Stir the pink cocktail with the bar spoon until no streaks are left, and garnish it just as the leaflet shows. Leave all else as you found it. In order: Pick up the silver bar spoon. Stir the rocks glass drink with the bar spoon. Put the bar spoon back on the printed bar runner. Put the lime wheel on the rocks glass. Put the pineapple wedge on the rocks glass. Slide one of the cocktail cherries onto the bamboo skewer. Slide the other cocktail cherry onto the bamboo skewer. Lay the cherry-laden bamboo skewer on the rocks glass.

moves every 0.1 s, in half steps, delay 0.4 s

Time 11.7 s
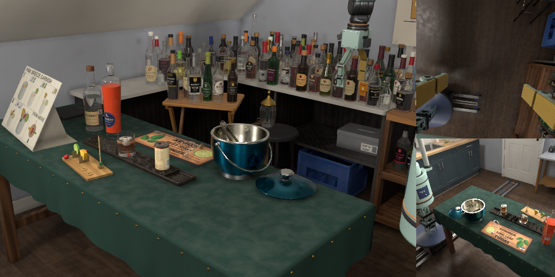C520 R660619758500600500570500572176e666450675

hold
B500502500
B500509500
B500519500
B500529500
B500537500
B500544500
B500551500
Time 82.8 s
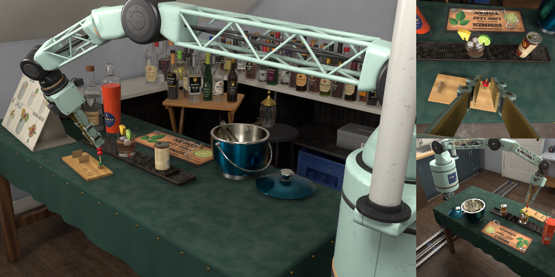C520 R401644639538587532563500423027e464531557

R500500500
hold
hold
hold
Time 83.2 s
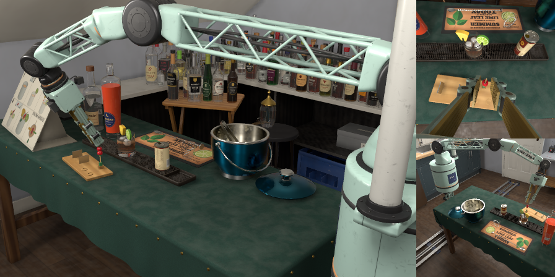C520 R400643639539587530561500421027e465532558

hold
hold
R503480503496502505500
R506462507491502512500
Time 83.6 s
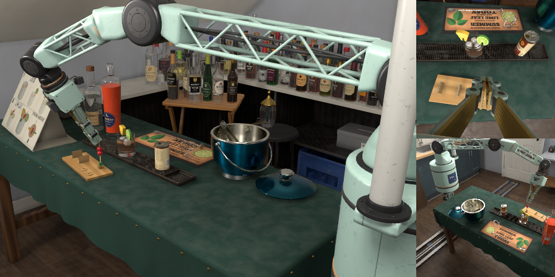C520 R400643639539587530561500421002e465532558

R515448512484502524500
R520454521479502533500
R528456528475502537500
R530460533472504539500
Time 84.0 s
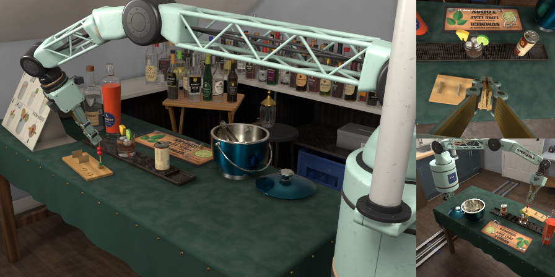C520 R400643639539587530561500421002e465530558

R534468539473504537500
R537478544473504537500
R538486547473502537500
R539488549474502539500
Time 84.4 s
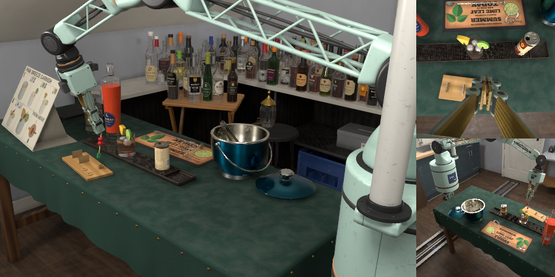C520 R403634642525595521560502420002e475506565

R539494549475504537500
R539496549475504537500
R537498549477502538500
R537498549476502540500
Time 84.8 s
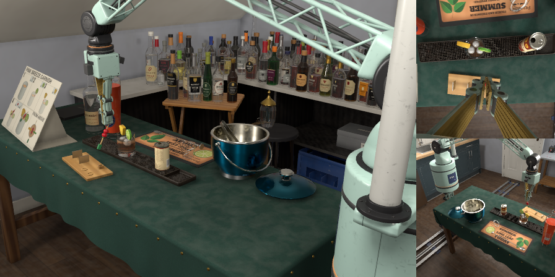C520 R410628650502600504558502418002e491493578

R537500549476504540500
R535502548474504539500
R536506546475502537500
R533506547476502540500
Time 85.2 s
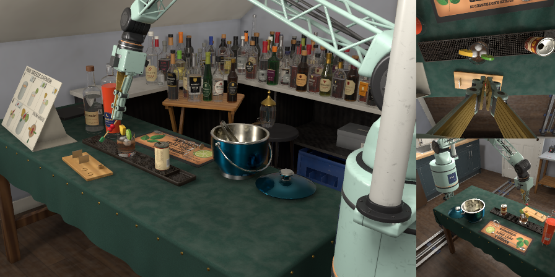C520 R419627661475596485556502417002e507492593

R534512545476504540500
R531518542476504540500
R525532535477504538500
R520546527477504536500
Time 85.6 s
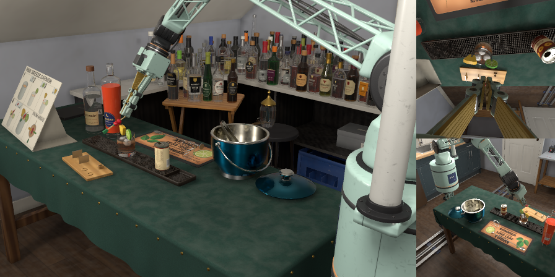C520 R426627671453583471554501416002e522501607

R511544515481504531500
R506534507486502525500
R504516501
R502508501498502506500
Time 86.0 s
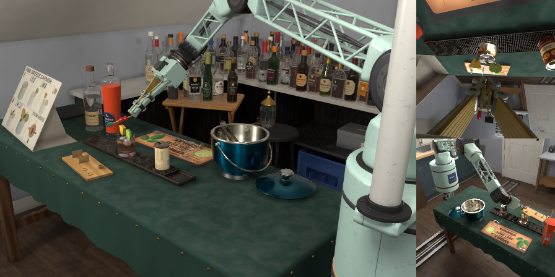C520 R432630679435565460552500415002e533520619

hold
hold
hold
hold
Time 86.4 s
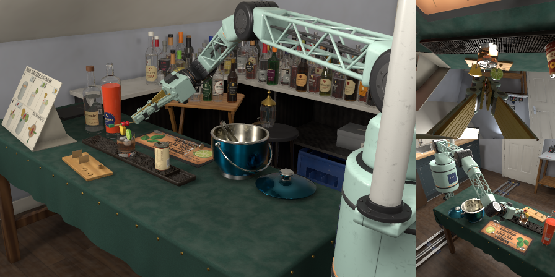C520 R433637681425549455551499414002e539539624

R500514500
R500526500
R498532499
R500530500
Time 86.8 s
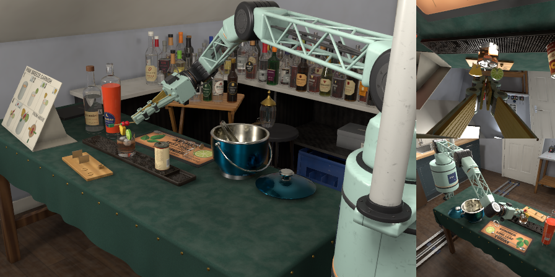C520 R434637681425549456550500414002e539538624

R500530500
R500530500502500501514
R500520500
hold
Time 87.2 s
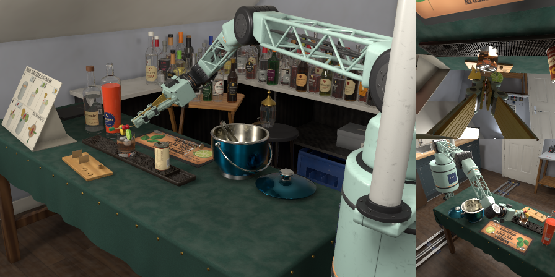C520 R434641681425549455551499414002e539542625

R500500500500502500500
R500500500
hold
hold
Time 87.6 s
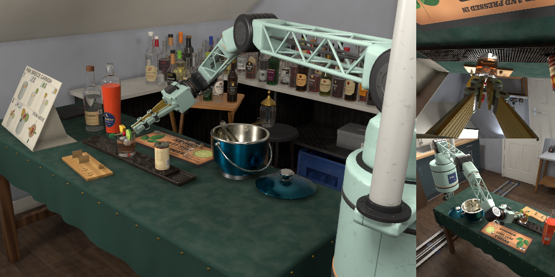C520 R433647681425549455551500414015e539548625

hold
R519486512
R539470521
R555446530
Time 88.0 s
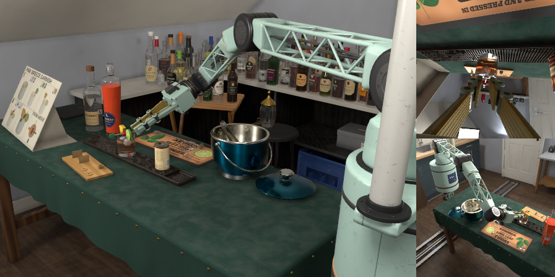C520 R434647681424549456550500414020e539547625

R555434530
R548426527
R543426523
R532438517
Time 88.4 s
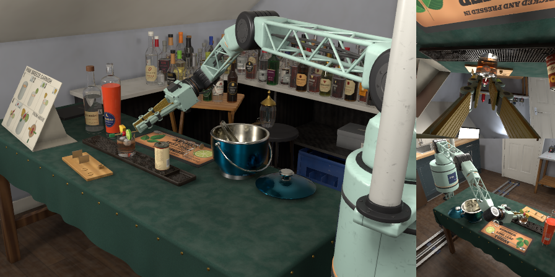C520 R436645683424549456550500414020e541544626

R523454513
R510478506
hold
hold
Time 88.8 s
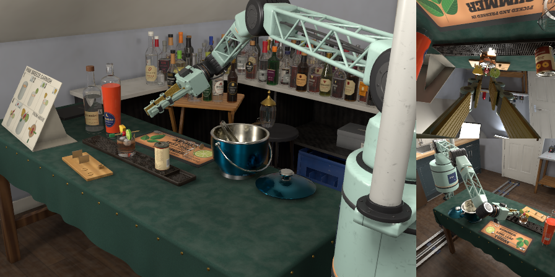C520 R448630689424549457550501413020e548533628

hold
hold
hold
hold
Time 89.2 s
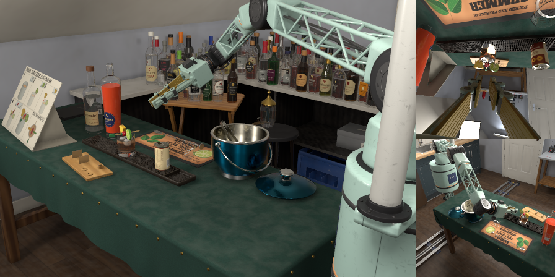C520 R451623691425549456550500413020e550530628

hold
hold
hold
hold
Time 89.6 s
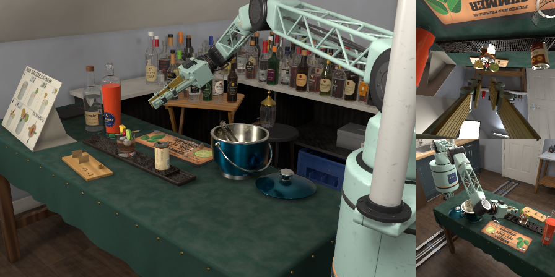C520 R451623691425549456550500414020e550531628

hold
hold
hold
hold
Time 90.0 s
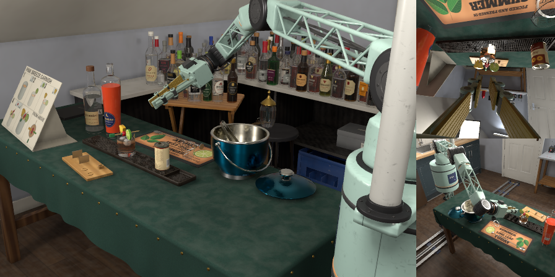C520 R450623691425549456550500414020e550531628

hold
hold
hold
hold
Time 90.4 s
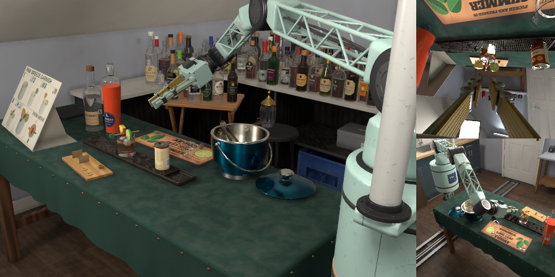C520 R450623691425549456550500414020e550531628

hold
hold
hold
hold
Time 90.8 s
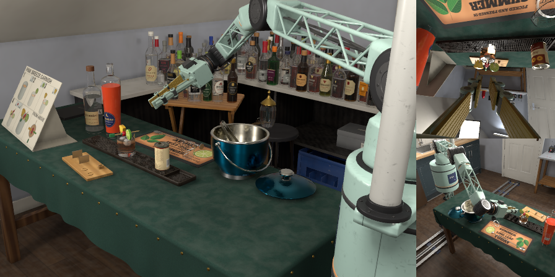C520 R450623691425549456550500414020e550531628

done
